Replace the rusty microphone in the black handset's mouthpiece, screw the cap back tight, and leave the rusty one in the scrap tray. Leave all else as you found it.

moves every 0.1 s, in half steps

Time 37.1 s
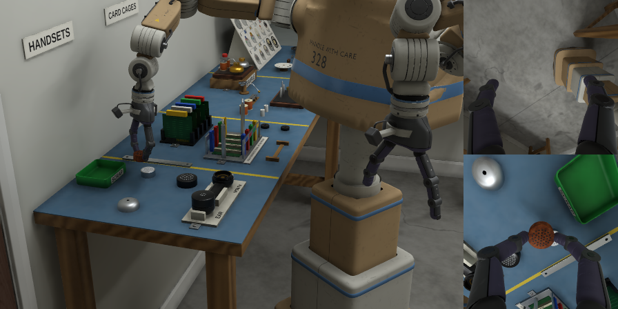C524 R434664637489599497446497584034t500475646i500526646e467567681 L573621487500600500442500582126t500575646i500426647e622535507

R400498522493538508500
R404500522493536508500
R413506520494532505500
R430512515495526504500
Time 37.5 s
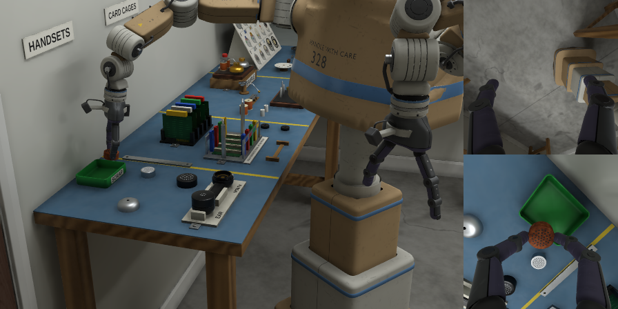C524 R414665642485599495469500595034t500475646i500526646e467573674 L573621487500600500442500582126t500575646i500426647e622535507

R458520508497516503500
R482526504497508503500
R496518502
R503506501
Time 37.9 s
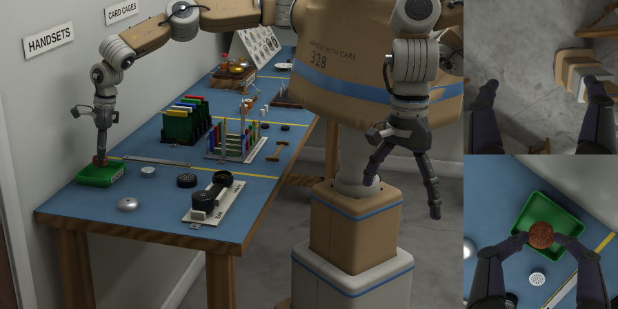C524 R407670642483598494477502597034t500475646i500526646e468580667 L573621486500600500442500582126t500575646i500426647e622535507

R505498502501500502500
hold
hold
hold
hold
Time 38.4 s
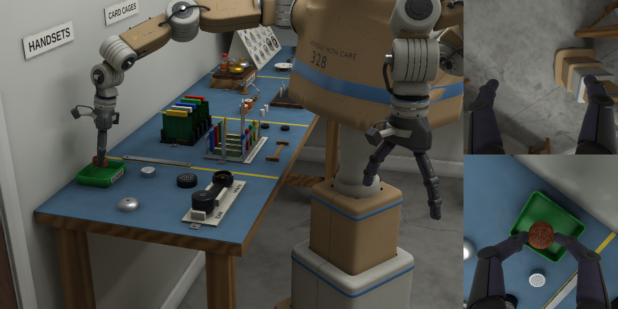C524 R407670642483598495477501597034t500475646i500526646e468580667 L573621487500600500442500582126t500575646i500426647e622535507

R506496504
R508496503
hold
hold
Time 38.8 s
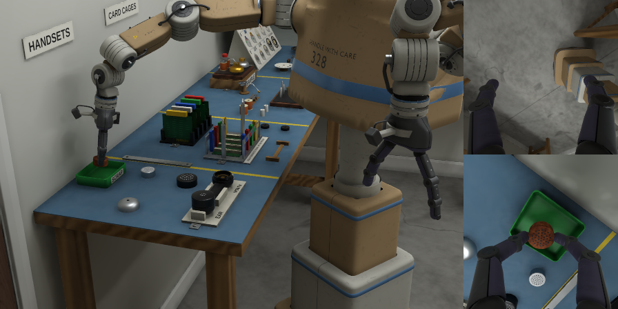C524 R408670642483598495477501597034t500475646i500526646e468580668 L573621487500600500442500582126t500575646i500426647e622535507

hold
R505506511501500497500
R505518520502500495500
R505532520e510546473
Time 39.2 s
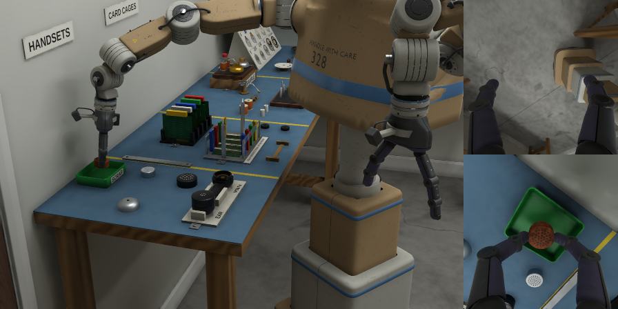C524 R408673645485599496477501597034t500475646i500526646e468582667 L573621487500600500442500582126t500575646i500426647e622535507

R504542514e512554473
R506538508e511546475
R506526504500500500500t500510497i500485496e510534478
R506510504t500503499i500495499e507520486
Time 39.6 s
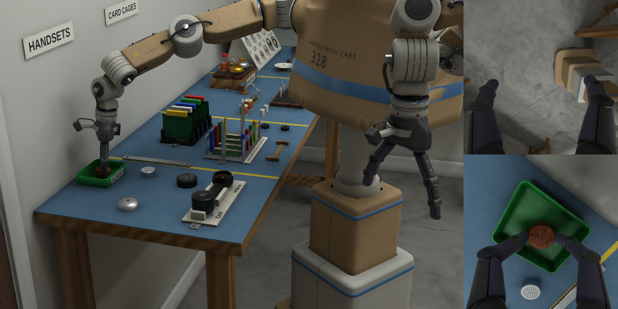C524 R408680646486599496477501597034t500475646i500526646e470591663 L573621487500600500442500582126t500575646i500426647e622535507

R506504504t500499500i500501500e505512491
Rt500497500i500503500e504508494
Rt500495500i500505500
Rt500491500i500508500
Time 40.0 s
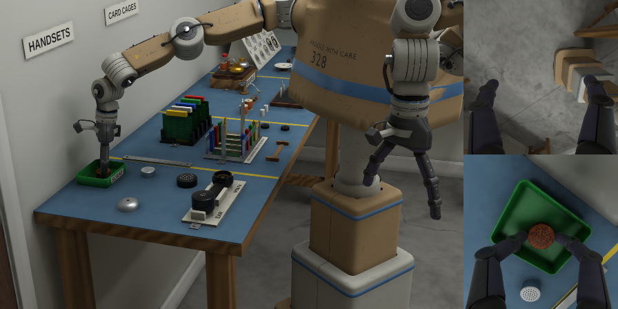C524 R408681646486599496477501597042t500471646i500530647e471592662 L573621487500600500442500582126t500575646i500426647e622535507

Rt500493500i500505500
Rt500496500
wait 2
R508496503
hold
